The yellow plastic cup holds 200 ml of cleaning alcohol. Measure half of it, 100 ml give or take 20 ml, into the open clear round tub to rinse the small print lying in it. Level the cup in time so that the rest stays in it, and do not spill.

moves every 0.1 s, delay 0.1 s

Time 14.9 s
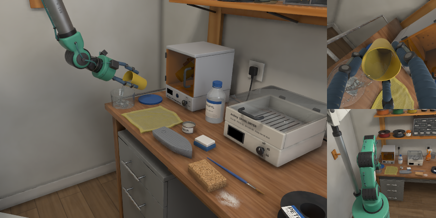C524 R464605566566549556538413532069e378449493

R500499500503500496500
R499499500503500497500
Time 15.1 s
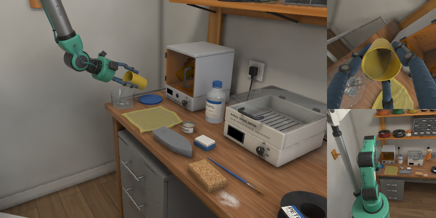C524 R464604566568546557535411530069e378451493

R499500499503500497500
R499500499503500497500
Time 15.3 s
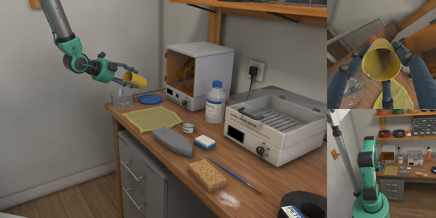C524 R463604566568544558533410528069e378452493

R499500499502500497500
R499499499502500497500
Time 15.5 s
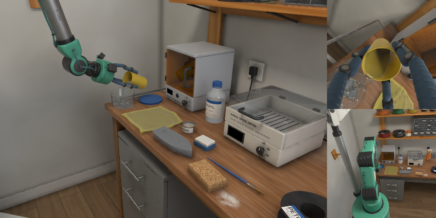C524 R463604565569541559531409526069e379454493

R499500499502500497500
R500501500502500498500
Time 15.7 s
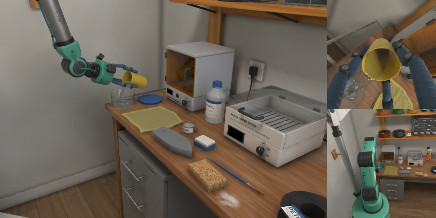C524 R463604565570539560530408525069e379455493

R500500500502500498500
hold
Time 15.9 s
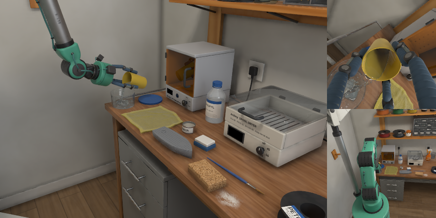C524 R463605565571537560528407524069e379456494

R500498500500500500500
R501498501497500504500
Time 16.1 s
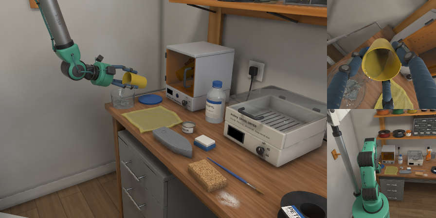C524 R463605565571536560528407523069e379457494

R501498501494500507500
R502498501491500511500
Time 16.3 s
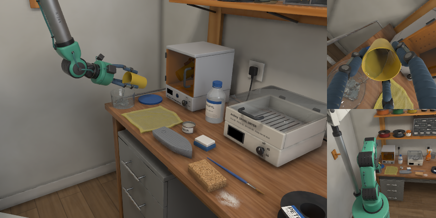C524 R464604566570540559531408526069e379456494

R501499501489500513500
R502498502488500514500
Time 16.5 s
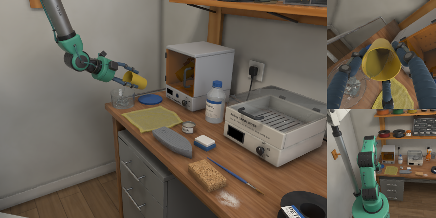C524 R464604566566550556538413532069e378451493

R501497501488500514500
R501495501488500514500
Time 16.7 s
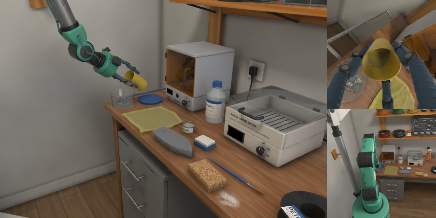C524 R464604566560561551547421539069e377445492

R500492500488500514500
R500486500488500514500
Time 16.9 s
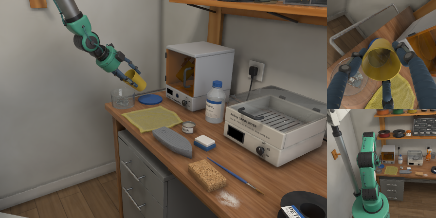C524 R464603566554571546554430546069e376441491

R500480500489500513500
R500475500489500513500
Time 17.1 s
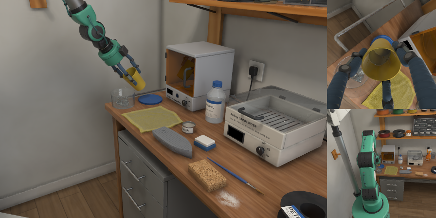C524 R464600566546580539561440551069e375437491

R500475500488500514500
R499478499488500514500
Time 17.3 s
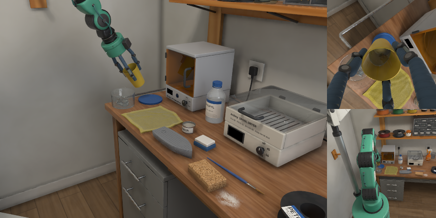C524 R464594566536588530567453557069e375431490

R499482499488500514500
R498490498489500514500
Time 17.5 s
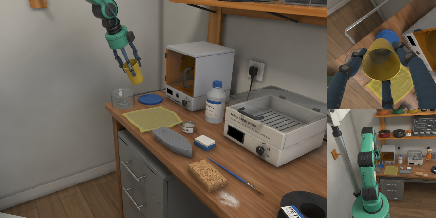C524 R464591566529593524571462560069e375430490

R498498499489500514500
R498503498488500513500
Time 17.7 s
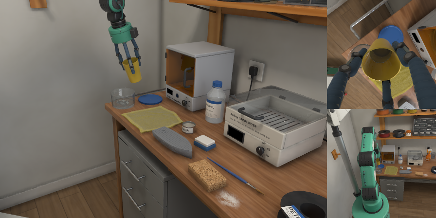C524 R463589565519597517574475562069e377430492

R498504498489500513500
R498503498491500511500
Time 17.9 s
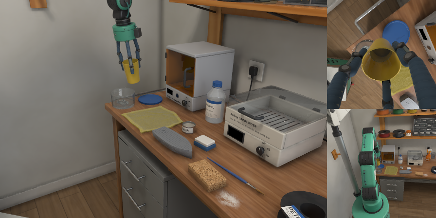C524 R463589565510599508576488564069e380432495

R499503499494500507500
R499501500497500503500
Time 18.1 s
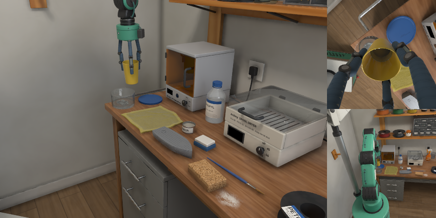C524 R462590564502600502576497565069e384436498

R500500500499500501500
hold
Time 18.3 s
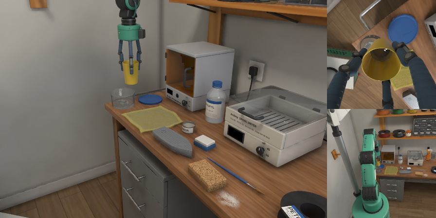C524 R462590564500600500576500565068e385438499

hold
hold
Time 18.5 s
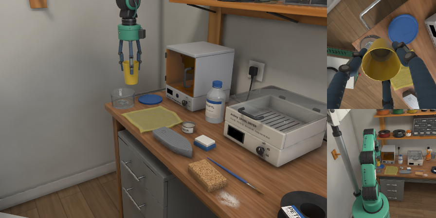C524 R462590564500600500576500565068e385438499

hold
R500500500
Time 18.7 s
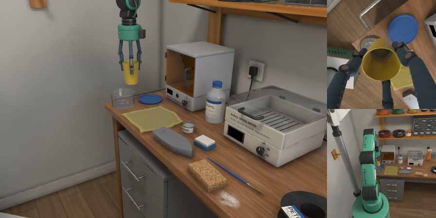C524 R462590564500600500576500565068e385438499

hold
hold
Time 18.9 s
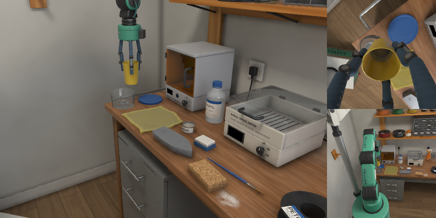C524 R462591564500600500576500565068e385438499

hold
R503500494500501500500
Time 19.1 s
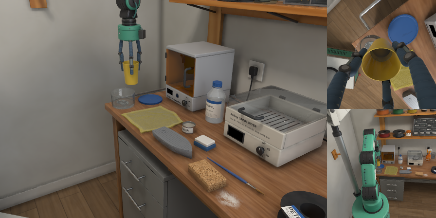C524 R462591564500600500576500565068e385438499

R506500486500502500500
R512499475500503500500
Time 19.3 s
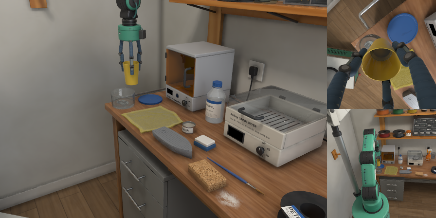C524 R463591563500600500577500564068e386438499

R518498465500505500500
R524499453500507500500
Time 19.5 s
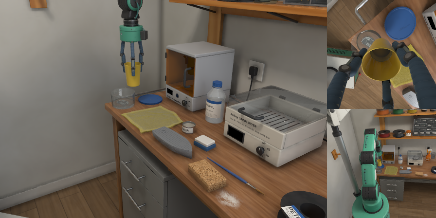C524 R466591557500600500578500562068e387437496

R528500444500508500500
R531499441499509500500
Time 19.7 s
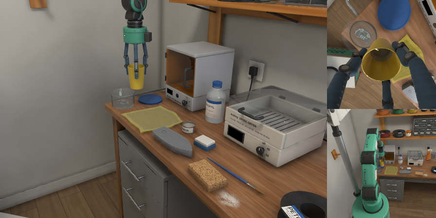C524 R473591543500600501583500556069e391436488

R531499441499509500500
R531500440499508500500
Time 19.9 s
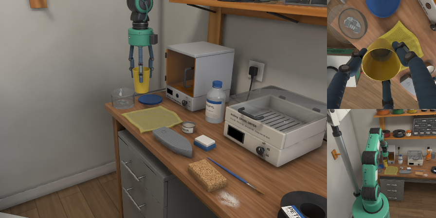C524 R478591534500600501586500552069e392435485

R531499439499508499500
R531499439499509499500
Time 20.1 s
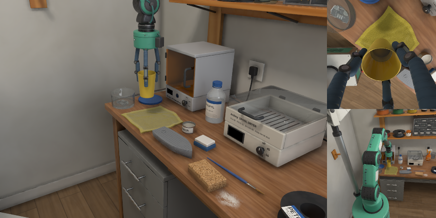C524 R485591521499600501588500547069e396435479

R531500440499509500500
R531500440499509500500
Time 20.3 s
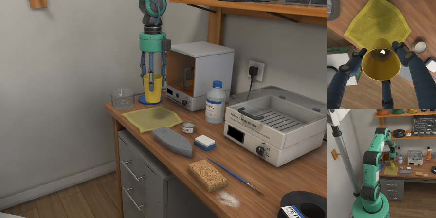C524 R491591508500600501591500541069e399435472

R532499440499509499500
R531498440499508499500
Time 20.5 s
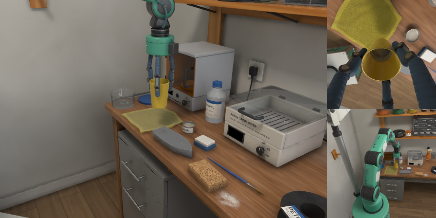C524 R498591495499600501594500534069e403436466

R530499441499508500500
R530501441499509500500
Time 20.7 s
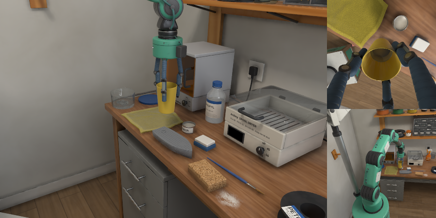C524 R504591482500600501596500529069e406438459

R531500440499509499500
R531499439499509499500
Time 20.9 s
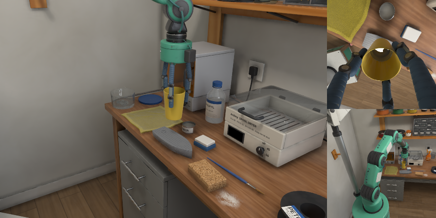C524 R513591467500600501598500520069e411441450

R531499440499508499500
R531499441499508499500
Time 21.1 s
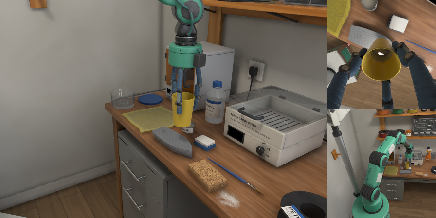C524 R518591457500600500599500516069e413442447

R531500441499509500500
R532499441500509500500
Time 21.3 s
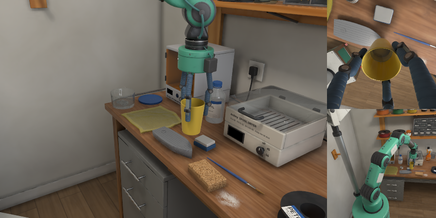C524 R524591444500600500600500510069e417446441

R531500440500509499500
R531499440499509499500
